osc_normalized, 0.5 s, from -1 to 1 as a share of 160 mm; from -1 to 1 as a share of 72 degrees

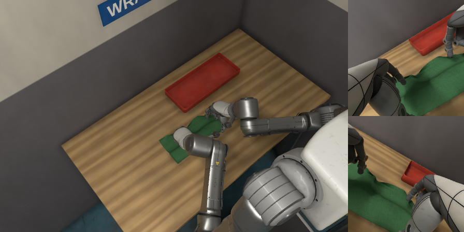R 518 49 54, -2 14 -99, 99 13 0, 48, tips 11 7 134, 17 95 136, 7 47 80, -11 43 72. L 497 198 53, 2 -14 -99, -99 -13 0, 47, tips 11 -7 134, 16 -94 136, 7 -47 80, -11 -43 71. Base. Camera -31 541 1269, 47 -25 -85, -51 -86 -3

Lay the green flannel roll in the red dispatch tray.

[0.000, 0.012, -0.213, -0.001, 0.001, -0.007, 0.07, 0.000, 0.000, 0.000, 0.000, 0.000, 0.000, 0.000, 0.000, 0.000, 0.000, 0.000, 0.000, 0.011, 0.009, -0.204, 0.000, 0.000, 0.000, 0.09, 0.000, 0.000, 0.000, 0.000, 0.000, 0.000, 0.000, 0.000, 0.000, 0.000, 0.000, 0.000, 0.000, 0.000, 0.000]
